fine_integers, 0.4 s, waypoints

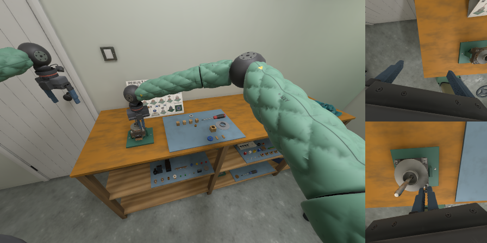R 680 296 981, 0 0 -100, 47 -88 0, 8. L 657 652 1149, 0 0 -100, 0 -100 0, 110. Camera 149 15 1461, 78 5 -63, 7 -100 1
67980,29646,98082,30464,7639,-7,821,65653,65159,114867,31411,4,-24,11000

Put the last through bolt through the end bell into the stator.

68004,29665,97547,30486,7756,-9,1721,65627,65184,114842,31426,-4,-11,11000
